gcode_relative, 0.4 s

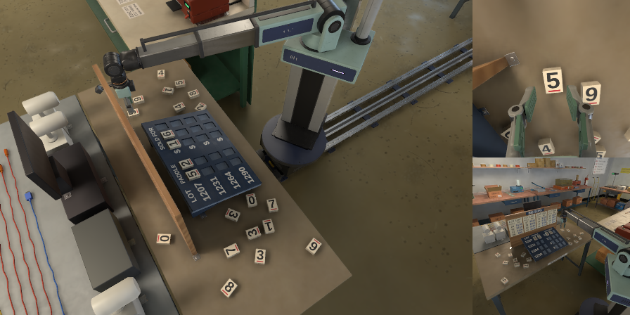R 657 -630 65, 2 -1 -100, -73 -68 -1, 46. Base. Camera 1271 192 1100, -47 -23 -85, -44 90 0

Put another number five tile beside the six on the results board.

G91 G1 X-0.2 Y-0.3 Z-4.9 A0.1 B0.4 C2.4 S45.9
